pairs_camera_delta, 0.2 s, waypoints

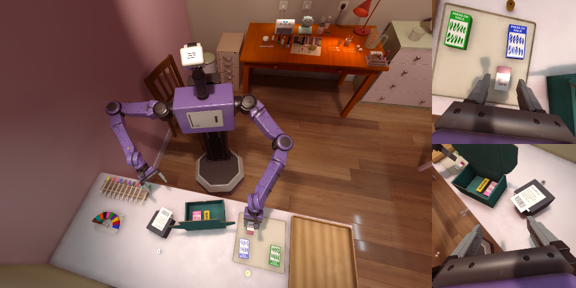R -342 247 1134, 51 79 33, -75 60 -28, 94. L 197 448 1073, 0 80 59, -97 -14 19, 57. Base. Camera 2028, -10 -52 -85

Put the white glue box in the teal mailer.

R: position x=+0 y=+0 z=+0 | L: position x=+2 y=+22 z=+25 rotation rx=-0.2 ry=+0.4 rz=-0.2 grip=-1 | base forward=+0 left=+0 turn_left=+0.0
